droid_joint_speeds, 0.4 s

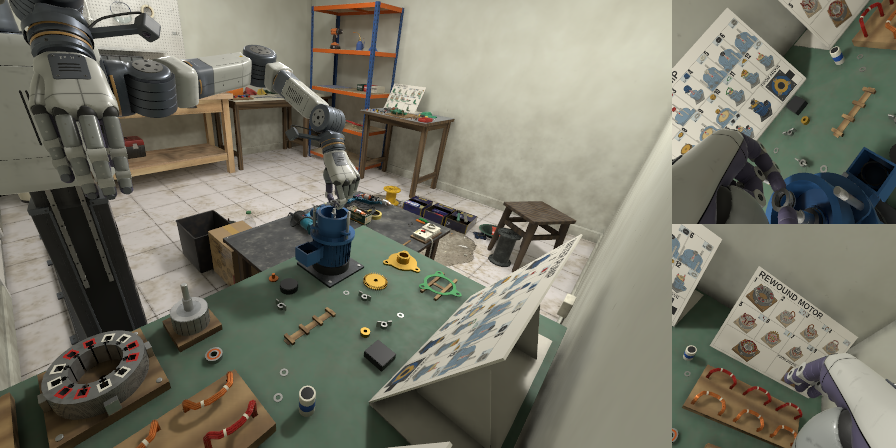R joints 141 -2 -111 104 -81 66 -79, 439 115 387, 0 1 -100, 100 0 0, 96, tips 15 -12 123, 21 106 124, 4 106 125, -13 107 122, -28 104 102. L joints 68 116 -87 111 110 -36 -28, 346 554 197, 0 1 -100, -98 20 0, 6, tips 18 -32 106, 18 -61 108, 6 -45 64, -10 -42 57, -22 -41 53. Torso joints 706. Base. Camera 920 115 537, -69 54 -48, 59 81 6

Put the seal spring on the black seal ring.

[0.00, 0.00, 0.00, 0.00, 0.00, 0.00, 0.00, 0.00, 0.000, 0.000, 0.000, 0.000, 0.000, 0.000, 0.000, 0.000, 0.000, 0.000, 0.000, 0.000, 0.000, 0.000, 0.000, 0.01, 0.01, -0.06, -0.01, 0.04, 0.03, -0.07, 0.98, 0.000, 0.000, 0.000, 0.000, 0.000, 0.000, 0.000, 0.000, 0.000, 0.000, 0.000, 0.000, 0.000, 0.000, 0.000, 0.000, 0.000, 0.000, 0.000]
